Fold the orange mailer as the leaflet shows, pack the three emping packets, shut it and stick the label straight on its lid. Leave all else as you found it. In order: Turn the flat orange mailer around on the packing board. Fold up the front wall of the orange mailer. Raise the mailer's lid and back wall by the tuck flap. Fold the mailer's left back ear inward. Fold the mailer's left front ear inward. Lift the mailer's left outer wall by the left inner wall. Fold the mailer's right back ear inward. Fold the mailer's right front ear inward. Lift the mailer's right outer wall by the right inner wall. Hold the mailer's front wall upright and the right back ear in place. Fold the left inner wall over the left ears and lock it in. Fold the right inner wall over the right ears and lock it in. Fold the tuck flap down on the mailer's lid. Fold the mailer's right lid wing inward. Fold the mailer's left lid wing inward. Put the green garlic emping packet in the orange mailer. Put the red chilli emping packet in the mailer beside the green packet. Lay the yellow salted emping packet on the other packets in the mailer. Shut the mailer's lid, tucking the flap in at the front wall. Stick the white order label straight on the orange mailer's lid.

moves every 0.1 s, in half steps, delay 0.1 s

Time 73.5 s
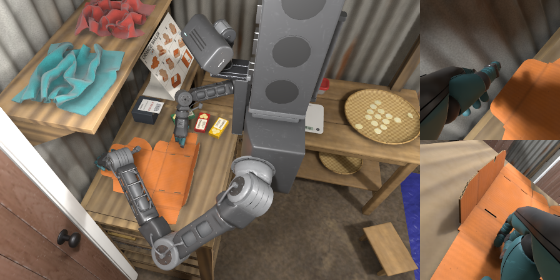C553 R469802475499600500483500401030t516516607i516578607m506544575r490540566e554752528 L400772414497600502586503449000t564404580i523419605m505416611r487422606e471747328

Ri500500501 L447572492500460500500
Rt500499501 L443576490500456500500
L446576489499460502500
L467568492499474502500
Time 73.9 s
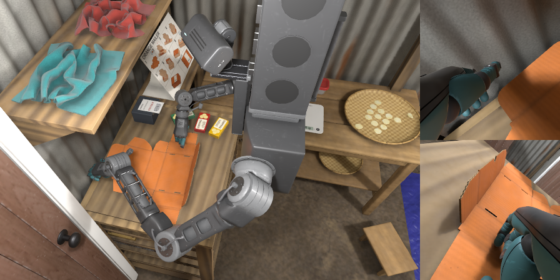C553 R469802475499600500483500401030t516516607i516578607m506544575r490540566e554752528 L389787412498600501597502476000t564404580i523419605m505416611r487422606e471750337

L488554500
Ri499500501 L500536507
L504518521e499500513
L508506545e494496529
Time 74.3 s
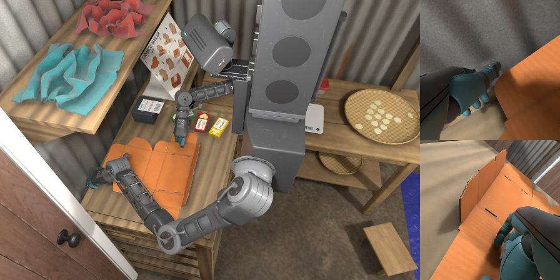C553 R469802475499600500483500401030t516516607i516578607m506544575r490540566e554752528 L386797413497600500599503483000t564404580i523419605m505416611r487422606e472752341

L514500566
Rt499499500 L520498575
L523492567
Ri499500502 L523472544
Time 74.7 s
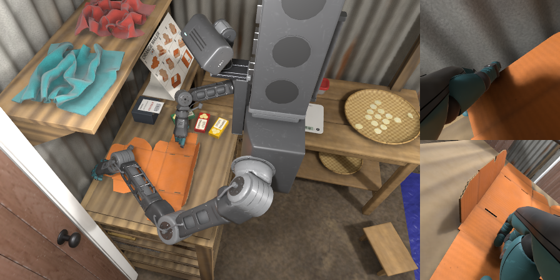C553 R469802475499600500483500401030t516516607i516578607m506544575r490540566e554752528 L389797427497600500599503483000t564404580i523419605m505416611r487422606e471751351

Rt499498501 L521446519
L522426502
L528416496
L537410492499500502500e490490478
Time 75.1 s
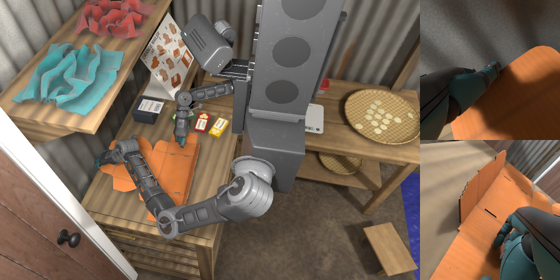C553 R469802474499600500483500401030t516516607i516577608m506544574r490540566e554752527 L394785431497600501599504483000t564404580i523419605m505416611r487422606e470750350

Ri499501501 L548406489501500503500e491490476
Rt499499500 L561408487e496494479
L573410487i500501500e498496485
Ri499502501 L585416486498500499500
